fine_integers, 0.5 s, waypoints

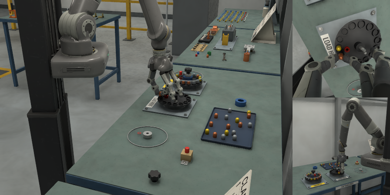R 404 86 75, 4 -3 -100, 76 -64 5, 9, tips 0 -19 175, 30 95 176, 0 14 177, -30 94 176. Base. Camera 316 -1314 666, 1 91 -41, 100 -2 0
40392,8642,7545,28062,13043,294,930,0,-1855,17518,3034,9465,17589,0,1405,17697,-3034,9442,17614,0,0,0

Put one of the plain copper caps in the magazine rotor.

40516,8459,7136,28072,13055,298,0,0,-743,17106,3034,9552,17590,0,-306,16987,-3034,9453,17605,2,1,0
